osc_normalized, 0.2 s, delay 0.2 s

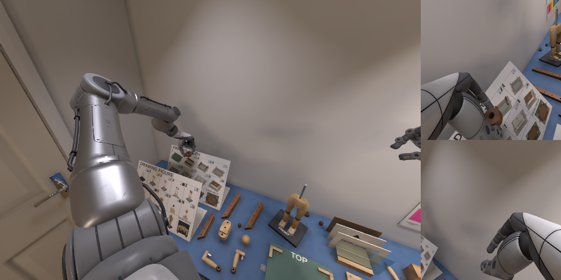R 702 62 598, -16 57 -80, 66 67 34, 7, tips 16 34 135, 17 67 135, 7 47 80, -11 44 71. L 420 735 317, -2 -16 -99, -100 5 1, 18, tips 15 -26 134, 16 -72 135, 7 -49 67, -11 -46 60. Base. Head 55 30. Camera 109 75 823, 49 71 -50, 82 -57 0

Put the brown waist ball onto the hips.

[-0.002, 0.007, 0.001, 0.000, 0.000, 0.000, 0.87, 0.000, 0.000, 0.000, 0.000, 0.000, 0.000, 0.000, 0.000, 0.000, 0.000, 0.000, 0.000, -0.001, 0.005, -0.003, 0.000, 0.000, 0.000, 0.95, 0.000, 0.000, 0.000, 0.000, 0.000, 0.000, 0.000, 0.000, 0.000, 0.000, 0.000, 0.000, 0.087, -0.244, 0.008, 0.000, 0.000]
